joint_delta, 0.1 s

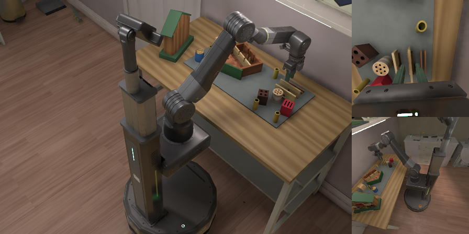R joints 12 48 59 0 72 78, 650 -193 103, 0 0 -100, 100 0 0, 28. Torso joints 379. Base. Camera -716 -842 1387, 44 49 -75, 74 -67 0

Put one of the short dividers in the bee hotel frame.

R499511513500477501500 B500500500
